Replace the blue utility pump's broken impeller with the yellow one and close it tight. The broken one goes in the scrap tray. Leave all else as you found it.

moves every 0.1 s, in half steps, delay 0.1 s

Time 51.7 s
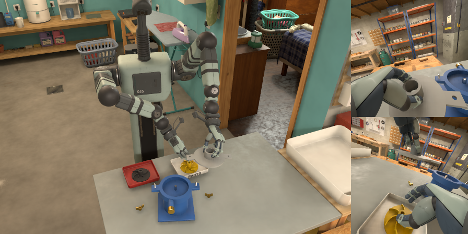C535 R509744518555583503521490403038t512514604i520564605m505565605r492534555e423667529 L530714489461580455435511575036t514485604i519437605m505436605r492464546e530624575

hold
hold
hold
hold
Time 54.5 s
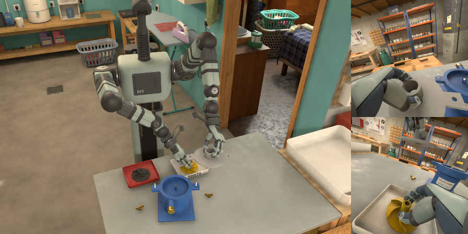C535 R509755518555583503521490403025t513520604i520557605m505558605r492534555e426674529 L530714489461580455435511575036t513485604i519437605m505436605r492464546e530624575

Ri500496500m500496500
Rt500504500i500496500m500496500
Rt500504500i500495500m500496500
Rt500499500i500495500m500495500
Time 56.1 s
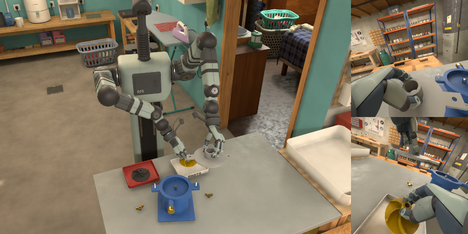C535 R509742516556583502520490403012t513526604i520549605m504552605r492534550e422665529 L530714489461580455435511575036t513485604i519437605m505436605r492464546e530624575

R480416442500510500500e465458505
R479414440500510500500i499493497r500501498e468464506
R478422438500510500500
R478432434500510500500
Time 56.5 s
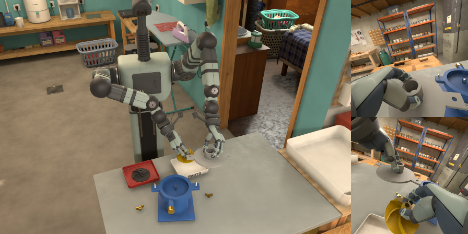C535 R505724503555583499513490401012t513526604i520549605m504552605r492535548e415655530 L530714489461580455435511575036t513485604i519437605m505436605r492464546e530625575

R477452425500512500500
R475476417500512500500
R473490411499510498500
R470496406499512498500t504518493m500489494r500501500 Lt497470490i499516496
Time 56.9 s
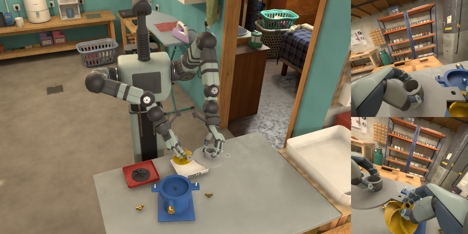C535 R501714487555583495505490401012t511526604i520548604m505553606r492536547e412652531 L530714488461580454435511575035t518484604i519436605m505437605r492464546e530625575

R468502407498512501500t506521492i498494498m500487493
R474504415500510500500t503519493i498495498m500490495
R478508429499510498500t501516495i498495498m500491496
R484518451499512498500
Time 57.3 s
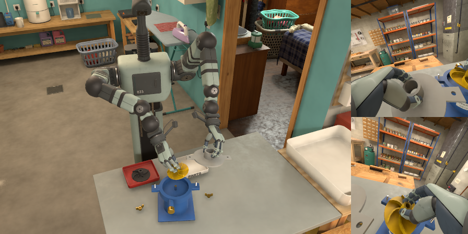C535 R495714466554583491498490401011t513526604i520548605m505552605r492536547e412656530 L530714489461580455435511575035t513484604i520436605m505436605r492464546e530624575

R490522473498510501500
R495520491498506501500
R497512502
hold
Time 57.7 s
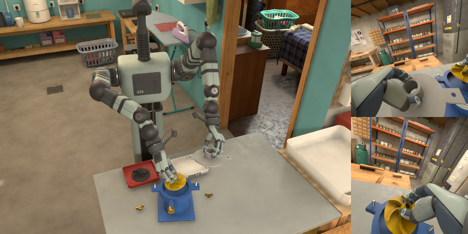C535 R493719458554583486491490401012t513526604i519549605m505552605r492536547e415660529 L530714489461580455435511575035t512484604i520437605m505436605r492464546e530624575

R498500504
hold
hold
R499500503500506504500
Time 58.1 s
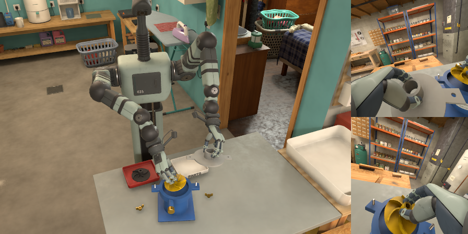C535 R493720458553583486491489401012t513526604i519549605m505552605r492536547e416660529 L530714489461580455435511575035t512484604i520437605m505436605r492464546e530624575

R502502503502512511500
R507502503503516520500
R507504503504520526500
R507506503503520524500t500517494
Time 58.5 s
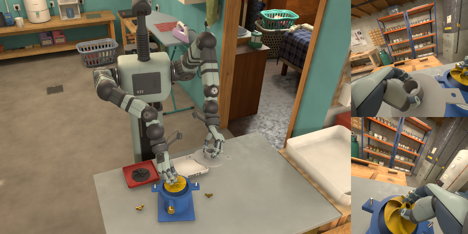C535 R493721457543589483483489402012t513526604i519549605m505552605r492536547e423660530 L530714489461580455435511575035t512484604i520437605m505436605r492464546e530624575

R505506504503516520500
R500508504502510511500t500516494
R496512505i499495498
R492516502
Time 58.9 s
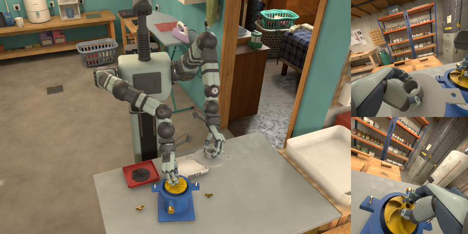C535 R495723457530593481474489404011t512526604i519549605m505552605r492536547e438663535 L531714489461580455435511575035t512484604i520437605m505436605r492464546e530624575

R495520503
R498522504
R498520504
R498516504
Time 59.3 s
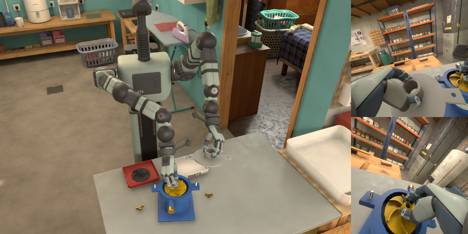C535 R494728457530593481474489404011t512527604i519549604m505552605r492536547e438666535 L530714489461580455435511575035t512484604i520437605m505436605r492464546e530624575

R495510503
R496508505t501516494m500490495
Rt501518493i499493497m500488494
Rt501520492i499491497m500487494
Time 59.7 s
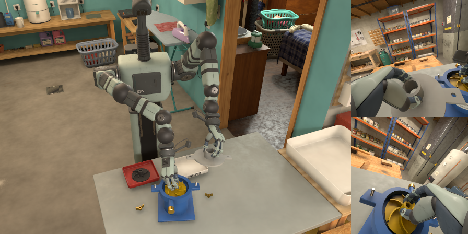C535 R494729457530593480474488404011t513527604i520549604m505553605r492536547e438667535 L530714489461580455435511575035t512484604i520437605m505436605r492464546e530624575

Rt501522492
Rt501517494i499494498m499490496
R497502502t500506499i499498500m499496499
R497500502t500499500i499501500m499500500 Lt504470491m500517495
Rm501501500
R496500505t500500499i500501500
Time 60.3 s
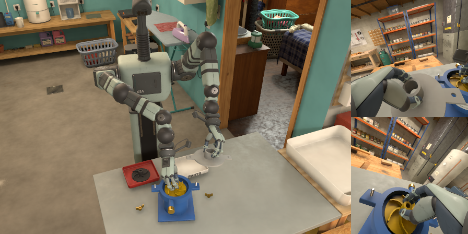C535 R494729457530593481474489404013t513525604i520549605m504553605r492536547e438667535 L530714489461580455435511575036t512484604i520437605m505436605r492464546e530625575

Rt500499500i500501500m501501500
Rt500497500i500503500m500503500
R497492502t499492501i500510500m500507500r500499502
R497484502t499489501i500513500m500509500r500498505
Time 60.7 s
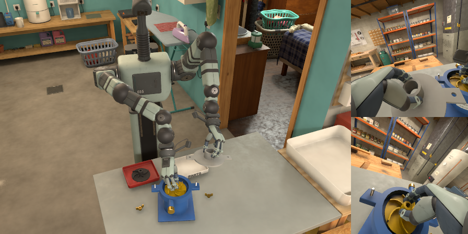C535 R494729457530593481474489404017t513524604i520552605m505556605r492536547e438667535 L530714489461580455435511575036t513485604i520437605m505436605r492464546e530624575

R496464505t500492500i500510500m500506500r500498505
R490448506501498502500t500497500i500504500r500498505
R469450503500494504500r500499504
R448462499500488507500e445468482 L493496500
